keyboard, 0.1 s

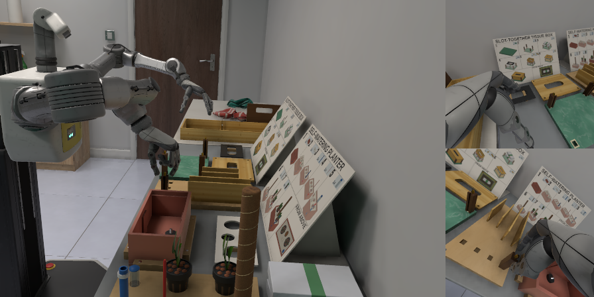R -154 427 1079, 0 100 0, 100 0 -3, 16, tips 15 28 134, 17 73 135, 7 46 80, -11 43 71. L -101 355 1637, 0 87 -50, -100 0 0, 104, tips 9 10 133, 25 -112 135, 7 -113 135, -11 -113 131. Base. Camera 539, 2 30 95, 100 -5 0

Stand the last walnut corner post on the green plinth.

R> d1 f7
